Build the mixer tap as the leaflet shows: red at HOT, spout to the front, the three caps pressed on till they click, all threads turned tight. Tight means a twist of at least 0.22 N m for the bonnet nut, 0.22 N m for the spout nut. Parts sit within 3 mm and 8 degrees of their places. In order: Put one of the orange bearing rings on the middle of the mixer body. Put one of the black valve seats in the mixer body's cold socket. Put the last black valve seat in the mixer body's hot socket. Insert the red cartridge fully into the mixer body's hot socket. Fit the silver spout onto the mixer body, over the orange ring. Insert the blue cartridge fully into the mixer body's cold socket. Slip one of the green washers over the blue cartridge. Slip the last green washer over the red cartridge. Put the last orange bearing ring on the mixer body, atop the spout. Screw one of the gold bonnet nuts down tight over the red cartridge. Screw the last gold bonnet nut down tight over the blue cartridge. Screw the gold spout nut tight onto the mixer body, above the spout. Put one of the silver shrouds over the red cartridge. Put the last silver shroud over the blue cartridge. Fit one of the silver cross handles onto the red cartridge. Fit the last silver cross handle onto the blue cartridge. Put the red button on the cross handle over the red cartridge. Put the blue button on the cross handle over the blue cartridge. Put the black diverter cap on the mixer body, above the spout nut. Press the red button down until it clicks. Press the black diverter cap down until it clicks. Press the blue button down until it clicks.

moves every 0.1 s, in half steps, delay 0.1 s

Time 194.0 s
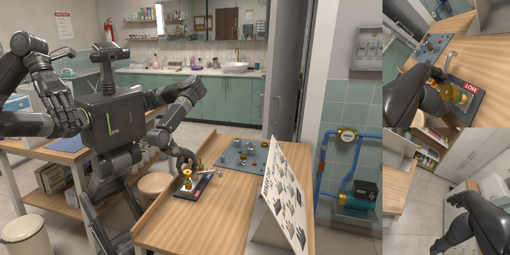C522 R409560424500600500572500431096t515488623i521606624m504606625r487607622l472604602e334565437 L490648489504600503417505444033t514477624i523428625m506429625r490457556l478458551e500568535

L498502503499500497500
L498506503500500496500t503481495i499510498
L498512503
L499514502
L499522502
L501530503
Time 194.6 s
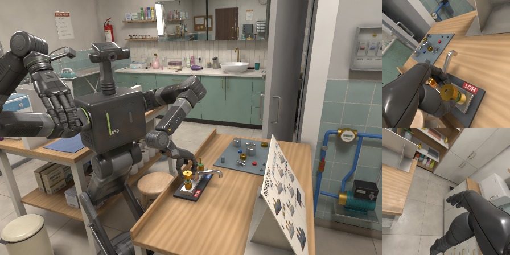C522 R409560424500600500572500431096t515488623i521606624m504606625r487607622l472604602e334565437 L490651489506600503417507444034t515477624i523428625m506429625r490457556l478458551e500570534

L500530504
L501524503498500499500
L501518503
L501514503
L501508503
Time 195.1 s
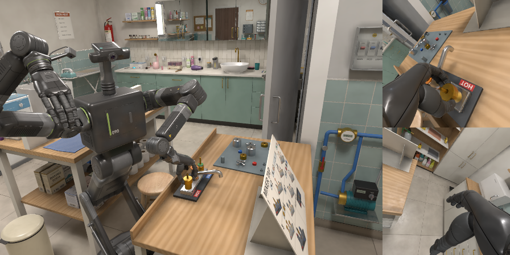C522 R409560424500600500572500431096t515488623i521606624m504606625r487607622l472604602e334565437 L490657489506600503417507444034t515477624i523428625m506429625r490457556l478458551e500574533

hold
hold
hold
L501500503500526500500t502472491i499516496m500513496e500488504
L501500503500556500500t503468489i499517495m500515495
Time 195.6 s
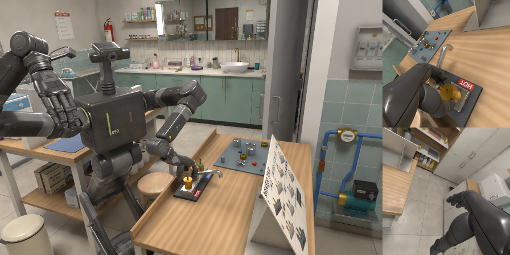C522 R409560424500600500572500431096t515488623i521606624m504606625r487607622l472604602e334565437 L490658489506600502415507447033t514476624i523428625m506429625r490457556l478458551e500574533

L500500504500590500500t503466488i498519495m500517495e533496539
L500500504500608500500t504467488e557510565
L501500505500618500500t504468489
L501500505500622500500t504470490i499517496m500515495
L500500504500624500500t503472491i499515496m500513496e547476598
